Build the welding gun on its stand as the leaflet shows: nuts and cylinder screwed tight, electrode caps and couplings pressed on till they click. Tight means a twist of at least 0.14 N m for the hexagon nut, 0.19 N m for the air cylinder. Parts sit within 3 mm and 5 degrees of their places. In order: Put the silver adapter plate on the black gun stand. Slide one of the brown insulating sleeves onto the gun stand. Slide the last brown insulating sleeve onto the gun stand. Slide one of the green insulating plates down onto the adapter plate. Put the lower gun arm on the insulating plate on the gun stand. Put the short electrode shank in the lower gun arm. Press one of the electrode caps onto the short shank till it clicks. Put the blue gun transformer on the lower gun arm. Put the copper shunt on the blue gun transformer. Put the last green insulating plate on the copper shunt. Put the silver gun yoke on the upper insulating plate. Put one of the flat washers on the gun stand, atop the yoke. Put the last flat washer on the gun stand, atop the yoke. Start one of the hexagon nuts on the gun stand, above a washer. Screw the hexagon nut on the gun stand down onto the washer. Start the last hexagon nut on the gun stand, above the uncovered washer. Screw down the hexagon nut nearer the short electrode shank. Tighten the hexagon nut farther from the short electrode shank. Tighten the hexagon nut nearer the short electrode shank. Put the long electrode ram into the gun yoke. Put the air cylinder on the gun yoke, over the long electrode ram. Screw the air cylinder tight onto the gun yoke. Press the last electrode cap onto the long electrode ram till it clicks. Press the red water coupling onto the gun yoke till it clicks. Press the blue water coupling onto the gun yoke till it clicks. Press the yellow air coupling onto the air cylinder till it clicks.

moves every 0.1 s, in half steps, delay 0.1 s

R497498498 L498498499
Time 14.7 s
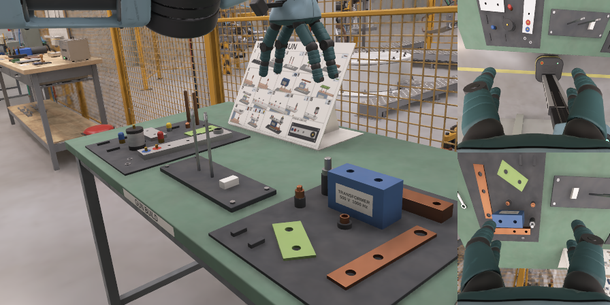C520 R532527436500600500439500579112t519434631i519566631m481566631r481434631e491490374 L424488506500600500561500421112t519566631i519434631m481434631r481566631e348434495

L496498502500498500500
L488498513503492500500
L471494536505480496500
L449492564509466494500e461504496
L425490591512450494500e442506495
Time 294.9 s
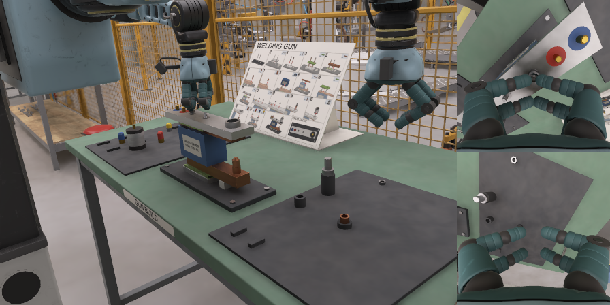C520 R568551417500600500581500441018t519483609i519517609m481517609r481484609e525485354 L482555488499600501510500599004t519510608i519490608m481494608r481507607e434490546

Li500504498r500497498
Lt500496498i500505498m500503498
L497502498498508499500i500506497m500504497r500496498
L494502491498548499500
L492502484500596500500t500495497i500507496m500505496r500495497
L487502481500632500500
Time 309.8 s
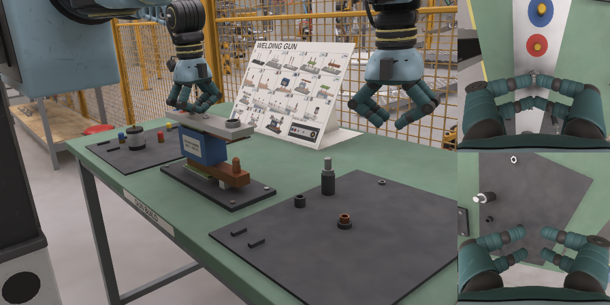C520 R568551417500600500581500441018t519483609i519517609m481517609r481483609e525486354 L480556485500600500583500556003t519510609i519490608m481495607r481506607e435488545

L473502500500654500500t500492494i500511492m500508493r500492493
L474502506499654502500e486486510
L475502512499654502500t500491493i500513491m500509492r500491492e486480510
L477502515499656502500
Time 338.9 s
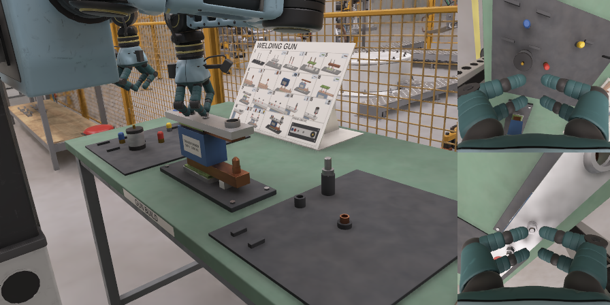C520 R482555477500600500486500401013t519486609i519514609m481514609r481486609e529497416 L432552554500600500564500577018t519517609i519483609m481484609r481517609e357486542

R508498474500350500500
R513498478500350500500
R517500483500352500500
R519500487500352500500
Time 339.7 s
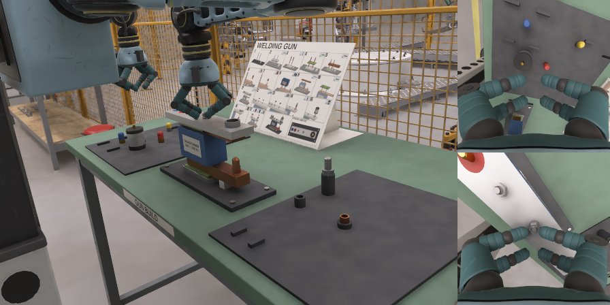C520 R486555472500600500600500503013t519486609i519514609m481514609r481486609e532491411 L432552554500600500564500577018t519517609i519483609m481484609r481517609e357486542

R519500508500350500500
R515498513500352500500
R512498518500352500500
R509498519500360500500t500505500i500495500m500495500r500504501
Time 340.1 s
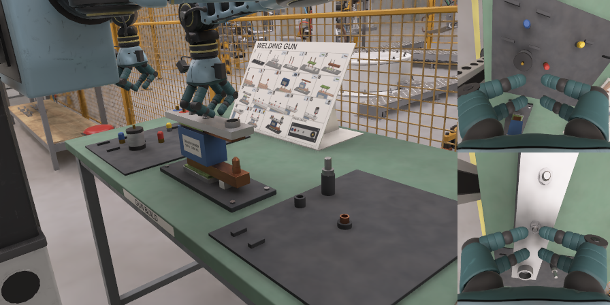C520 R490555473500600500562500579013t519486609i519514609m481514609r481486609e532488410 L432552554500600500564500577018t519517609i519483609m481484609r481517609e357486542

R505500513500400500500
R501500506500446500500t500505500i500495500m500495500r500505500
Rt500505500i500501500m500495500r500505500
Rt500501500m500495500r500505500
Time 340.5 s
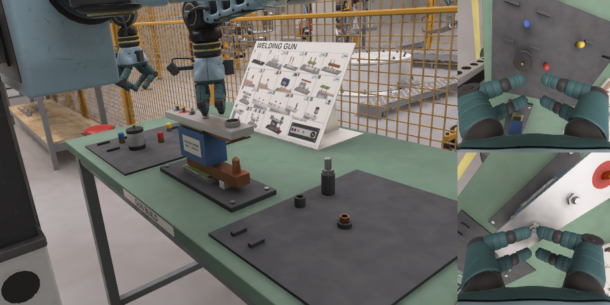C520 R491555476500600500502500600005t519490609i519511609m481509609r481490609e532487412 L432552555500600500564500577018t519517609i519483609m481484609r481517609e357486542

Rt500499500r500505500
Rt500504497i500491495m500494495r500506495
Rt500509493i500484489m500488488r500513488
Rt500513489i500480483m500483482r500517482
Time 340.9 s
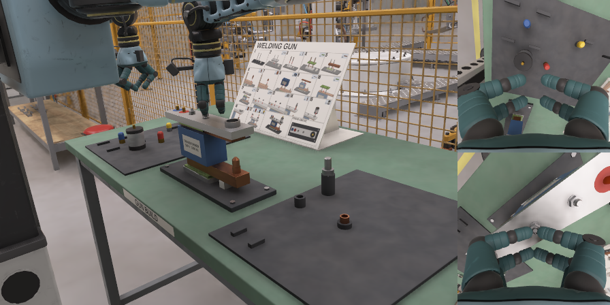C520 R491555476500600500500500600004t519492609i519512609m481506609r481493610e532487413 L432552554500600500564500577018t519517609i519483609m481484609r481517609e357486542

Rm500484484r500516484
Rm500485486
Rr500515486
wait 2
R498500489501548498500
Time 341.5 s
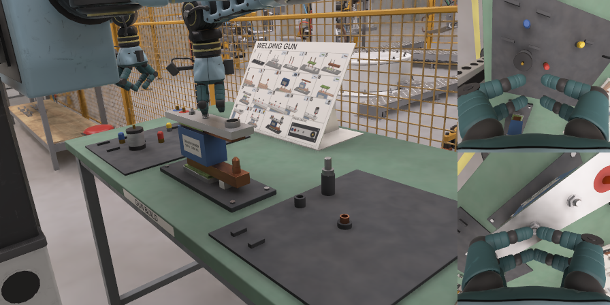C520 R491555476500600500500500600003t519492609i519511609m481505607r481495607e532487412 L432552554500600500564500577018t519517609i519483609m481484609r481517609e357486542

R495500482501596498500
R492500477500632500500
R487500476500644500500
R483500478500648500500
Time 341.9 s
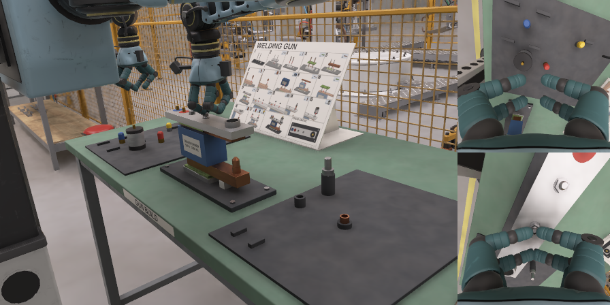C520 R490555474500600500551500586003t519492609i519511609m481505607r481495607e532487411 L432552554500600500564500577018t519517609i519483609m481484609r481517609e357486542

R481500482500648500500
R478500487500648500500
R477500491500648500500
R476500495502650501500
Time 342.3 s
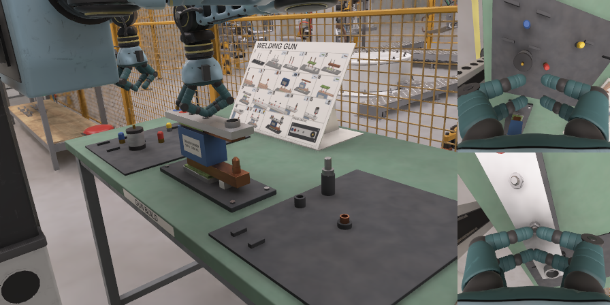C520 R487555472500600500599500516003t519492609i519511609m481505607r481495607e532490410 L432552555500600500564500577018t519517609i519483609m481484609r481517609e357486542

R478500499502650501500e492514514
R479500505500650500500e492514519
R483500507500648500500e491514520
R486502512502648501500
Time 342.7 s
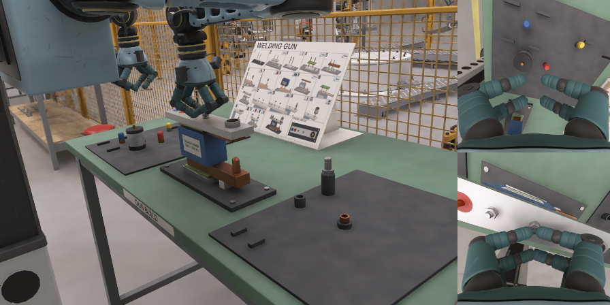C520 R483555473500600500576500435003t519492609i519511609m481505607r481495607e531492413 L432552555500600500564500577018t519517609i519483609m481484609r481517609e357486542

R490502515502648501500
R494502515502650501500
R498502516500650500500
R504502515500650500500
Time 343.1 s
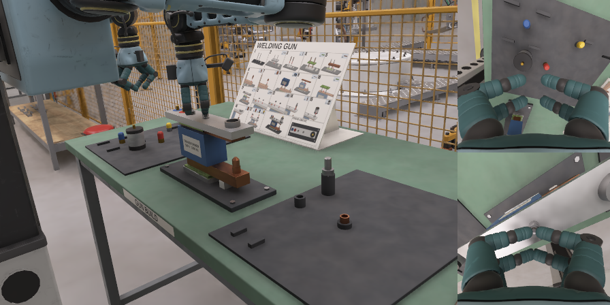C520 R482555477500600500499500400003t519491609i519510609m481505607r481495607e529496416 L432552555500600500564500577018t519517609i519483609m481484609r481517609e357485542

R510502514500650500500
R512502511502650501500
R517502507502650501500
R519502504502650501500
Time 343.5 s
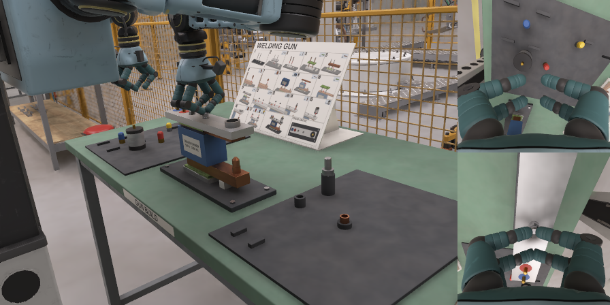C520 R484555480500600500423500437003t519491609i519510609m481505607r481495607e528499417 L432552555500600500564500577018t519517609i519483609m481484609r481517609e357485542

R521502498500650500500
R522502493500648500500
R520502489500640500500t500510492i500485488m500488490r500512490
R512500489501600498500t500504498i500494497m500496497r500504497
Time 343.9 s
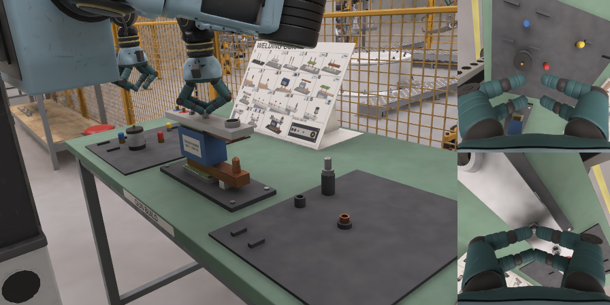C520 R488555481500600500402500518003t519491609i519510609m481505607r481495607e528503416 L432552555500600500564500577018t519517609i519483609m481484609r481517609e357485542

R506500492501554498500t500499500i500501500m500501500r500499500
R500500493t500496500i500503500m500503500r500497500
Rt500495500i500505500m500504500r500496500
Ri500505500r500497499
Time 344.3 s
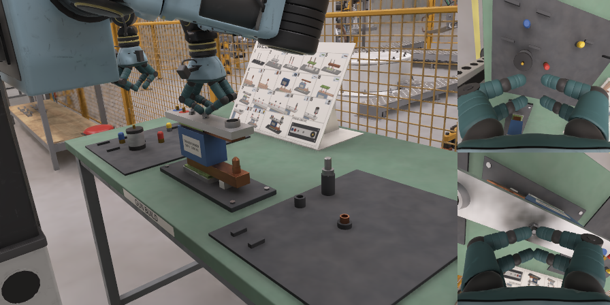C520 R489555480500600500413500550006t519489609i519511609m481507608r481492608e528505414 L432551554500600500564500577018t519517609i519483609m481484609r481517609e357485542

Ri500502500m500505500r500495500
Rm500505501r500496501
R498500499500492500500r500496501
R491500499500452500500
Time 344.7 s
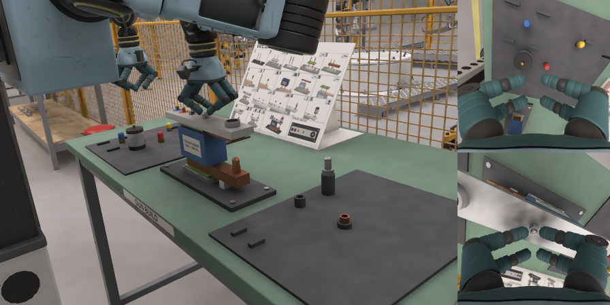C520 R489555480500600500413500550012t519486609i519515609m481512608r481488608e527505414 L432552555500600500564500577018t519517609i519483609m481484609r481517609e357485542

R484500501500406500500
R478498499500372500500m500501501
R477498498500358500500
R477500491500352500500
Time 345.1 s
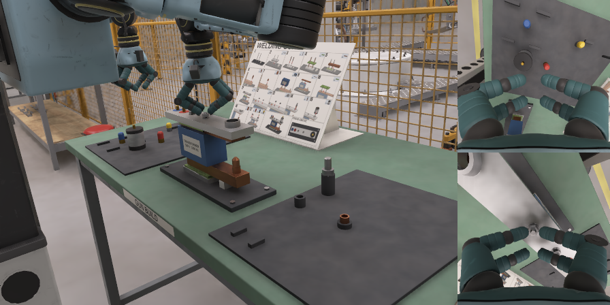C520 R486555481500600500400500498012t519486609i519514609m481513609r481486609e527503416 L432552554500600500564500577018t519517609i519483609m481484609r481517609e357485542

R479498488500352500500
R481500482500352500500
R485498480500352500500
R488500475500350500500
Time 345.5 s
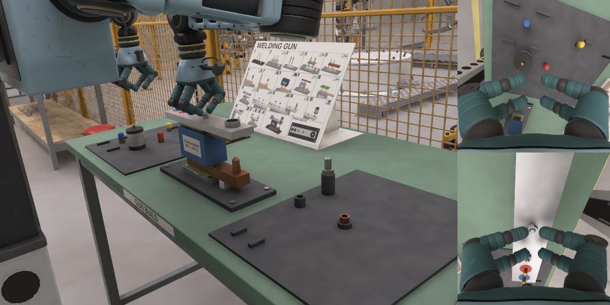C520 R483555479500600500437500423012t519486609i519514609m481514609r481486609e528500417 L432552554500600500564500577018t519517609i519483609m481484609r481517609e357485542

R493498475500350500500
R498500474500352500500
R504498473500352500500
R508500474500352500500
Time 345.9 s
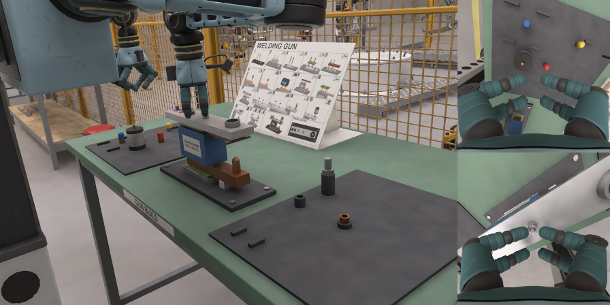C520 R482555475500600501519500402012t519486609i519514609m481514609r481486609e529496416 L432552554500600500564500577018t519517609i519483609m481484609r481517609e357485542

R513500478500352500500
R517498483500352500500
R520498485498352499500
R521498491498352499500
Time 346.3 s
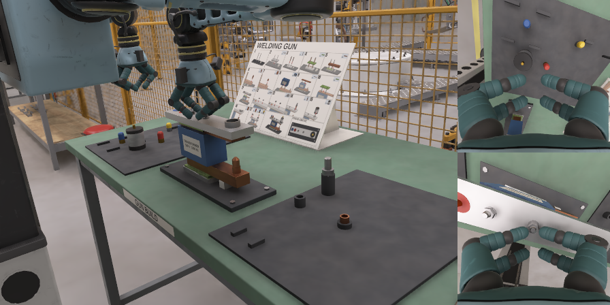C520 R484555472500600500587500451012t519486609i519514609m481514609r481486609e531493412 L432552554500600500564500577018t519517609i519483609m481484609r481517609e357485542

R522500496500352500500
R523500502500350500500
R522500503500350500500e503480495
R519498508500350500500e500482503
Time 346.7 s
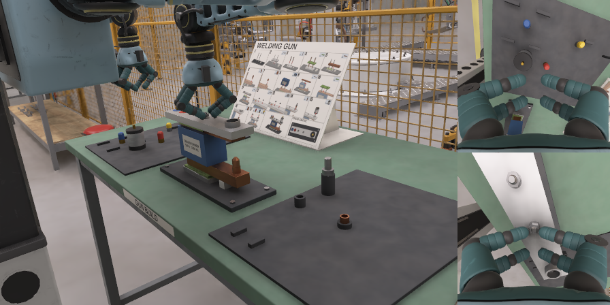C520 R488555472500600500593500536012t519486609i519514609m481514609r481486609e532490410 L432552554500600500564500577018t519517609i519483609m481484609r481517609e357485542

R517498514500352500500e499482509
R512500518500352500500
R509500519500360500500t500505500i500495500m500495500r500505500
R504498512500400500500
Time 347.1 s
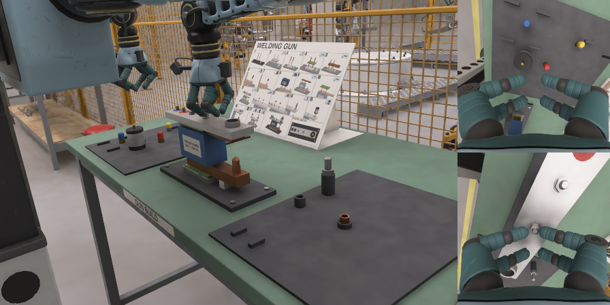C520 R491555475500600500533500594012t519486609i519514609m481514609r481486609e532487411 L432552554500600500564500577018t519517609i519483609m481484609r481517609e357486542

R501498506500446500500t500505500i500495500m500495500
Rt500505500i500501500m500495500r500505500
Rt500499500m500495500r500505500
Rt500499500
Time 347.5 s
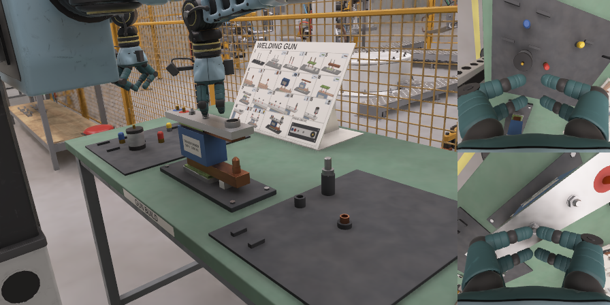C520 R491555476500600500500500600004t519492609i519511609m481508609r481492609e532486413 L432552554500600500564500577018t519517609i519483609m481484609r481517609e357486542

Rt500503498i500495497m500497497r500503498
Rt500509494i500487492m500490491r500509492
Rt500512491i500482487m500485485r500514486
hold
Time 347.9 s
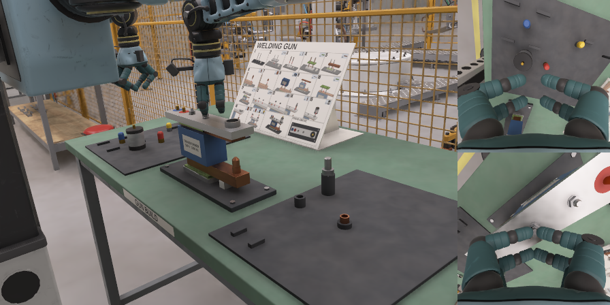C520 R491555476500600500500500600003t519492609i519511609m481505608r481494608e532486413 L432552555500600500564500577018t519517609i519483609m481484609r481517609e357486542

Rt500512490i500483485
Ri500482485r500513488
Ri500482484m500486487
R499500492501526498500t500513489m500486486r500514487
R496500485501572498500i500481483m500485486
R493500478500614500500
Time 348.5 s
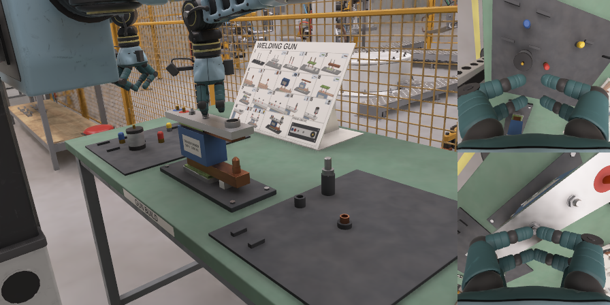C520 R491555476500600500503500600003t519492609i519511609m481505607r481495607e532486412 L432552554500600500564500577018t519517609i519483609m481484609r481517609e357486542

R490502476500638500500
R486502478500646500500
R482502480500648500500
R480502483500648500500
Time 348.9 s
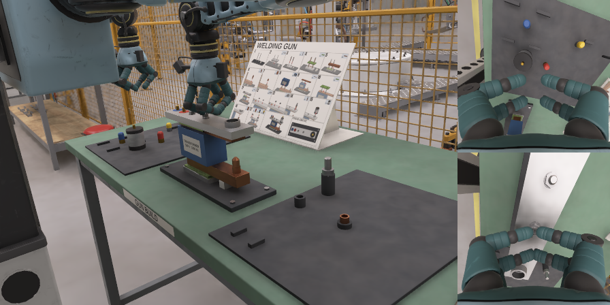C520 R490555473500600500569500573003t519492609i519511609m481504607r481495607e532488410 L432552555500600500564500577018t519517609i519483609m481484609r481517609e357486542

R479502488500648500500e497510508
R477502494500648500500
R478502497502650501500
R479502502502650501500
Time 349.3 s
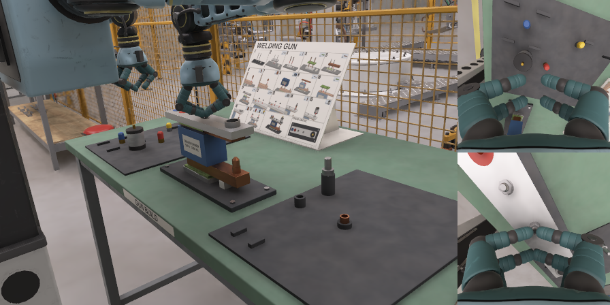C520 R486555472501600500600499495003t519492609i519511609m481504607r481495607e532490411 L432552555500600500564500577018t519517609i519483609m481484609r481517609e357486542

R481502506500648503500
R484500508499648502500
R489502512500650500500
R492502514500650500500
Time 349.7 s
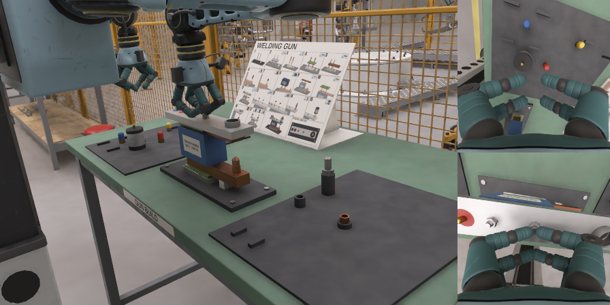C520 R483555474500600500560500420003t519492609i519511609m481504607r481495607e531493414 L432552555500600500564500577018t519517609i519483609m481484609r481517609e357486542

R497502515500650500500
R501502516502650501500
R507502515502650501500
R511502512502650501500
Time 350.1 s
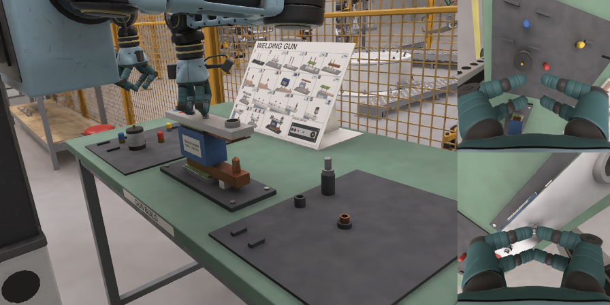C520 R482555478500600500477500403003t519491609i519510609m481504607r481495607e529497417 L432552555500600500564500577018t519517609i519483609m481484609r481517609e357486542

R513502509500648500500
R518502505500648500500
R519502501500650500500
R521502495500650500500
